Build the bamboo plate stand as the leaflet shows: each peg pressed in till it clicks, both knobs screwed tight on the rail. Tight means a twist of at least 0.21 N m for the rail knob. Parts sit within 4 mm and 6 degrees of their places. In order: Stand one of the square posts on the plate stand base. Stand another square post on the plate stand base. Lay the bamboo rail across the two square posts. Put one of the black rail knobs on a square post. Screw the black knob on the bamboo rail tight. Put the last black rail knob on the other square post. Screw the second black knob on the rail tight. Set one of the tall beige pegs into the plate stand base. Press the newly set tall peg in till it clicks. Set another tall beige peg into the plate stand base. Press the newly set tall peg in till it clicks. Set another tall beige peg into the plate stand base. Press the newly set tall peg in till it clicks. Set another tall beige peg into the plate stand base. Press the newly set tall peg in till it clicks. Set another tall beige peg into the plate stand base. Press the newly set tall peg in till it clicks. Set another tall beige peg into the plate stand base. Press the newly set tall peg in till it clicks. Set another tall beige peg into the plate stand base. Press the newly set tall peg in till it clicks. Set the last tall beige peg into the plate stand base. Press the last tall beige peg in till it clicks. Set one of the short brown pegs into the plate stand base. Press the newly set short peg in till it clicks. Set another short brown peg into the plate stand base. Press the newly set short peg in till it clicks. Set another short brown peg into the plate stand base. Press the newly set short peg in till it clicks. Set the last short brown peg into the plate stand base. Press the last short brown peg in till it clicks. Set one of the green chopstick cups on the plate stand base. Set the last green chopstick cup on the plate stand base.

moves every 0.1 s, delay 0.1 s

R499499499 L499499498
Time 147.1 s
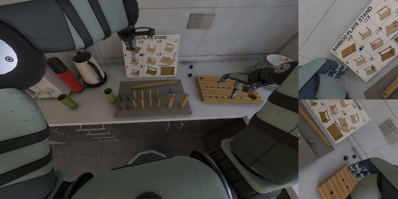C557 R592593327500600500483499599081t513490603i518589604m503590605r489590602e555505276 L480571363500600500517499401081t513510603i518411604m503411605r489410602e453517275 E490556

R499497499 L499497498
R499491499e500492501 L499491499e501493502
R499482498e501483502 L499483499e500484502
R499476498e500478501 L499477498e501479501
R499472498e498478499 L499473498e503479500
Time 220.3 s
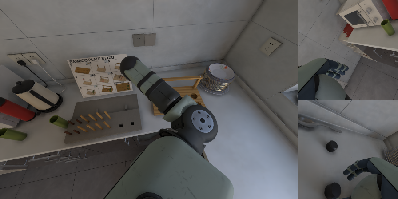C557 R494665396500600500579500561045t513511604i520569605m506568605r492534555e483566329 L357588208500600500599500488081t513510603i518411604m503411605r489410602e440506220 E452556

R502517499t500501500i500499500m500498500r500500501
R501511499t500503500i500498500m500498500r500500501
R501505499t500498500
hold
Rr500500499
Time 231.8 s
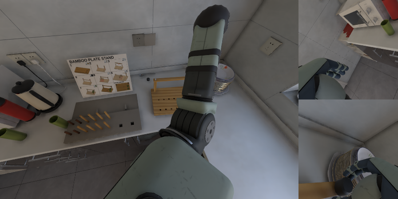C557 R596629389500600499558501581042t513512604i520566605m505566605r492534556e545532335 L357587208500600500599500488081t513510603i518411604m503411605r489410602e440506220 E452556

R501499499501452500500
R500499498500453500500
R500499499500455500500e532529502
R500499499500459501500t500502500i500498500m500499500
R500499497500468501500t500505500i500495500m500495500
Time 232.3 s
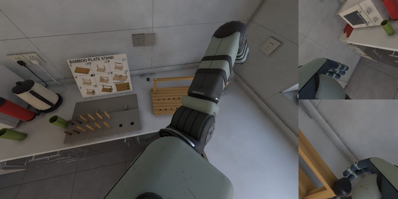C557 R596629389500600500475500597042t513512604i520566605m505566605r492534556e562540333 L356587208500600500599500488081t513510603i518411604m503411605r489410602e439506220 E452556

R500499497500478500500t500509500i500492500m500492500
R500499498500489500500t500507500i500496500m500493500
Rt500506499i499497500m500498499r500500499
R499499498500503500500t500499500i500499500m500499500r500499500
R500499499500505500500i500496500m500496500
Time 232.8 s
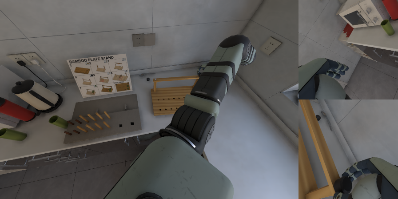C557 R596629389500600500450500587026t513521604i520560605m505559605r492534555e571549332 L356587208500600500599500488081t513510603i518411604m503411605r489410602e439506220 E452556

R500499499500511500500i500496500
R500499499500520500500t501507499m500498499
R500499499500531500500t502518496i499494499m500495498r500500498
R499499499500541500500t503527492i499490497m500491496
R499499498500547500500t503524492i499489496m500489496r500500497
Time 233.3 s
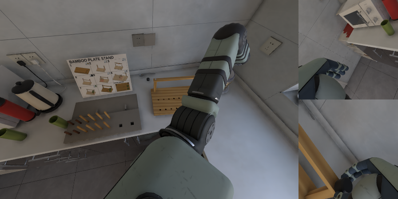C557 R596629389499600500487500599022t512522604i520556605m505557605r492533555e563541334 L356587208500600500599500488081t513510603i518411604m503411605r489410602e439506220 E452556

R499499498500550500500i498487496m499487495
R500499499500552499500t502520494i498489497m499488496r500500498
R501500499500553499500t502518494i498490497m499489496r500500498
R501500499500553500500t502516496i499492498m500492498r500500498
R501499499500553500500t502514496i499494498m500493498r500500498
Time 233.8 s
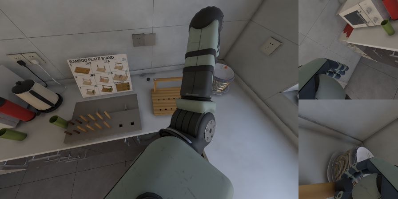C557 R596629389500600500574500567021t512522604i520555605m505557605r492533551e542533336 L357587208500600500599500488081t513510603i518411604m503411605r489410602e440506220 E452556

R501499499500553500500t501512496m500494498r500500498
R501499499500553500500t501511497r500501498
R501499499500553500500t501510498i499495499
R501499498500553500500t502513497i499494499m500493498r500501499
R500499498499550500500t502515496r500501499
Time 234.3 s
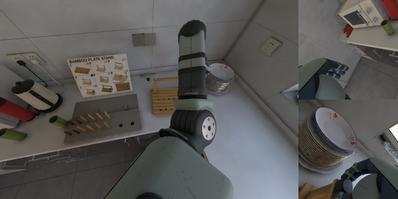C557 R597629389500600501597500474022t512521604i520556605m505557605r492534548e536542342 L357587208500600500599500488081t513510603i518411604m503411605r489410602e440506220 E452556

R500499497499545500500
R500499497500535500500t502513497r500501499
R500499497500525500500t502512497
R500499497500514501500r500501499
Rt502511497i499495498m500494498
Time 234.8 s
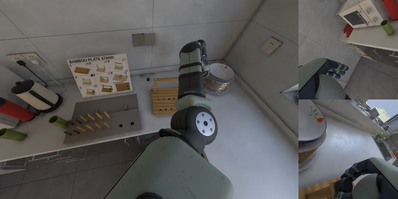C557 R597629389501600500559500419022t512522604i520556605m505557605r492536547e543562346 L357587208500600500599500488081t513510603i518411604m503411605r489410602e439506220 E452556

hold
hold
R499499499500498500500t501506499i500497500m500497499
R500499499500497500500t499500500i500500501m499500500
R500499499500497500500t500499500m500501500
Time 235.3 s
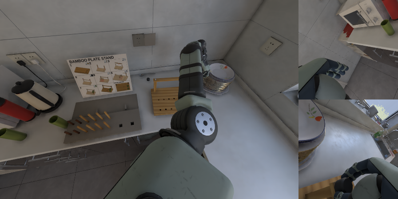C557 R597629389500600500560500420023t512521604i520556605m505557605r492536547e544563347 L357587208500600500599500488081t513510603i518411604m503411605r489410602e439506220 E452556

R500499498500497500500i500501500
R500499498500493500500t500499500m500501500
R500499498501486500500i500502499m500502500
R499499499501475500500t500495500i500505500m500505500r500500501
R500498499500465500500t500492500i500508500m500507500r500499504
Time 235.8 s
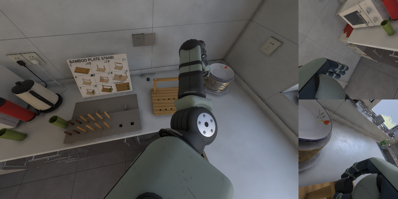C557 R597629389499600500573501432027t512519604i520558605m505559605r492536547e542559346 L357587208500600500599500488081t513510603i518411604m503411605r489410602e439506220 E452556

R500498498500458500500t500494500i500507500m500506500r500497505e484463490
R500499498500454500500r500498506
R500499499501453500500r500499505
R500499499501453500500
R500499499501452500500
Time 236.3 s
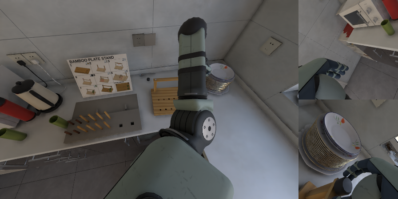C557 R597629389499600499600501507041t512513604i520566605m505566605r492534554e536540341 L357587208500600500599500488081t513510603i518411604m503411605r489410602e440506220 E452556

R500499499501453500500r500500501
R500499499501453500500
R500499499501453500500
R501499499500453500500
R501499499500453500500
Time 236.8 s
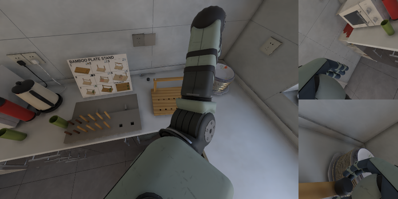C557 R596629389500600500557500582041t512512604i520566605m505566605r492534555e543532336 L357587208500600500599500488081t513510603i518411604m503411605r489410602e440506220 E452556

R501499499501453500500
R500499498501453500500
R500499498500455500500
R500499498500459500500t501502500i500498500m500498500
R500499498500468501500t501505500i500495500m500495500
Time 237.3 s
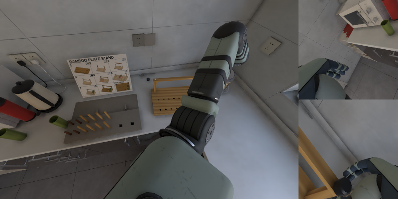C557 R596629389500600500475500597041t512512604i520566605m505566605r492534555e562540334 L357587208500600500599500488081t513510603i518411604m503411605r489410602e439506220 E452556

R500499498500478501500t500509500i500492500m500491500
R500499498500489500500t500507500i500495500m500495500
R500499498500498500500t500504500i500495500m500495500
R500499499500503500500t500504500i500496500m500496500
R500499499500505500500t500504499i500498499m500497499
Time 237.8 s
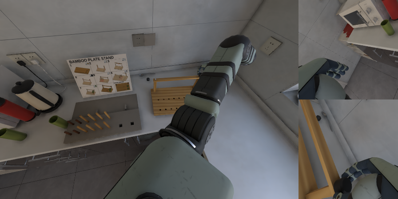C557 R596629389500600500450500586026t513520605i520558605m505558605r492534555e571549332 L356587208500600500599500488081t513510603i518411604m503411605r489410602e439506220 E452556

R500499498500510500500t501515496i499494498m500494497r500500498
R500499499500517500500t503524492i499490497m500490496
R500499499500527500500t503522493r500500497
R500499499500536500500t503522493i498489497m499488496
R499499499500542500500t503520493r500500498
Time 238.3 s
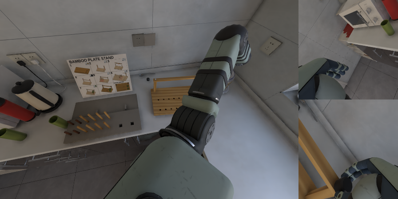C557 R596629389499600500482500598022t512523604i521557605m506557605r492534553e564542333 L356587208500600500599500488081t513510603i518411604m503411605r489410602e439506220 E452556

R499499499500545500500t503519494m500489496r500500498
R500500498499546500500t503518495i499491498m500490497r500500498
R500500498499547500500t503517495m500491497r500500498
R500500499500547499500t502516495i499492498r500500498
R500500499500546499500t502514496i498493498m500492497r500501498
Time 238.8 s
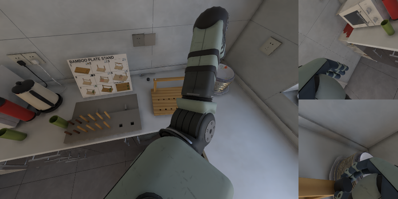C557 R596629389499600500562500578022t512522604i520557605m505557605r492534550e545533335 L357587208500600500599500488081t513510603i518411604m503411605r489410602e439506221 E452556

R501500499499547500500t502513496
R501500499499548500500m500493498r500501499
R501499499500548500500r500501499
R501499499500547500500t502516495m500492497
R500499498500547500500t502518495i499492498m500491497
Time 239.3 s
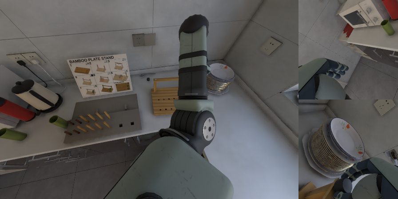C557 R597629389500600500600500501023t512521604i520557605m505557605r492535548e536538340 L357587208500600500599500488081t513510603i518411604m503411605r489410602e440506220 E452556

R500499498500546500500r500501499
R500499498500544500500i499491498
R500499498500540500500
R500499498500531501500t502517495i499492498
R500499498500522501500
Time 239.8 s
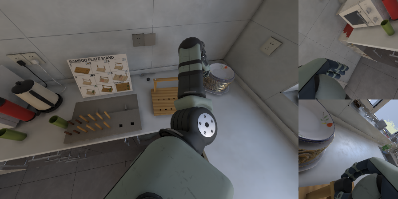C557 R597629389501600500570500428022t512522604i520556605m505557605r492536547e541557346 L357587208500600500599500488081t513510603i518411604m503411605r489410602e439506220 E452556

R500499497500511500500t502516496i499493498m500492497
Rt502515496
hold
hold
hold
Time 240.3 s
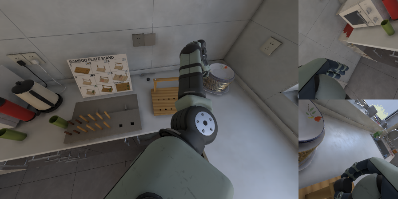C557 R597629389500600500559500419022t512522604i520556605m505557605r492536547e544564347 L357587208500600500599500488081t513510603i518411604m503411605r489410602e439506220 E452556

R500499499500499501500t502511497i499495499m500495498
R500499499500498501500t501504500i500498500m500498500
R500499498501497500500t500499500i500501500m500501500
R500499498501496500500
R500499498500493500500i500501500m500501500
R500499499500487500500t500500499i500501500m500501500
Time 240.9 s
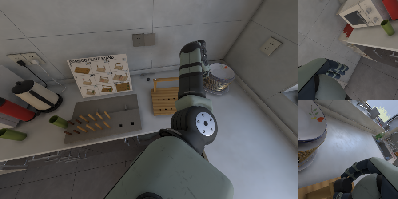C557 R597629389500600500562500422026t513520604i520558605m505558605r492536547e544562347 L357587208500600500599500488081t513510603i518411604m503411605r489410602e439506220 E452556

R500499499500475500500t500497500i500503500m500503500
R500499498500465500500t500493500i500507500m500507500r500499502
R499498498500458500500i500507500m500507500r500499504e485461489
R500498498501455500500r500499504
R500499499501453500500r500499505
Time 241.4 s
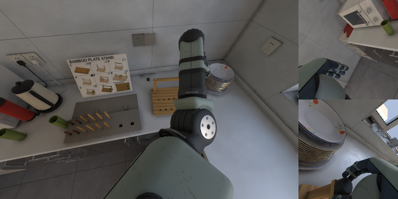C557 R597629389499600499593500463037t513515604i520564605m505564605r492535548e538547343 L357587208500600500599500488081t513510603i518411604m503411605r489410602e439506220 E452556

R500500499501452500500r500499504
R500499500501452500500r500499504
R500499499501454500500
R500499499500453500500
R500499499500453500500
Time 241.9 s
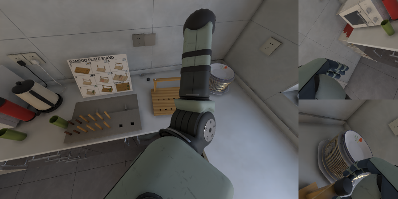C557 R596629389499600500587501549041t513513604i520566605m505566605r492534555e539534337 L357587208500600500599500488081t513510603i518411604m503411605r489410602e439506220 E452556

R501499499501453500500
R501499498501453500500
R501499499501453500500
R500499499500453500500
R500499498500456500500
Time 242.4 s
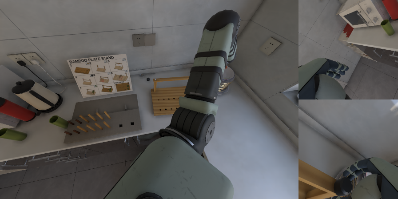C557 R596629389500600500517500599041t513513604i520566605m505566605r492534555e555535334 L357587208500600500599500488081t513510603i518411604m503411605r489410602e439506220 E452556

R500499498500459501500t500502500i500498500m500498500e533531499
R500499498500467501500t500505500i500495500m500495500
R500499498500477500500t500509500i500491500m500491500
Rt500506500i500495500m500495500
R499499498i500495500m500495500
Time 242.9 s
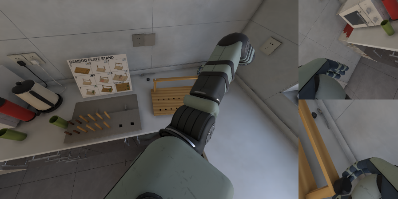C557 R596629389500600500452500588032t513517604i520561605m505561605r492534555e570548332 L356587208500600500599500488081t513510603i518411604m503411605r489410602e439506220 E452556

R499499498500502500500t500503500i500496500m500496500
R500499499500505500500t500499500i500499500m500499500
R500499499500512500500t501510498i499496499m500496498r500500499
R500499499500520500500t502519494i498492497m500492496r500500497
R500499499500531500500t503523493i498489497m500490496
